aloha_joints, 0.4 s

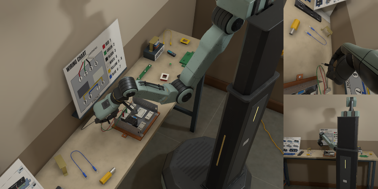R joints -79 28 101 -21 -100 -6, 262 569 129, 26 -24 -94, 36 92 -13, 0, tips 22 44 129, 25 64 131, 8 54 76, -14 52 68. Torso joints 660. Base. Camera -658 1197 1472, 50 -47 -73, -68 -74 0
[-1.382, 0.485, 1.766, -0.359, -1.751, -0.104, 0.00, 0.022, 0.044, 0.129, 0.025, 0.064, 0.131, 0.008, 0.054, 0.076, -0.014, 0.052, 0.068, 0.660, 0.000, 0.000, 0.000]

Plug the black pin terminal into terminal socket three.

[-1.490, 0.446, 1.841, -0.733, -1.852, -0.158, 0.00, 0.022, 0.050, 0.126, 0.026, 0.058, 0.128, 0.008, 0.054, 0.076, -0.014, 0.051, 0.068, 0.660, 0.000, 0.000, 0.000]
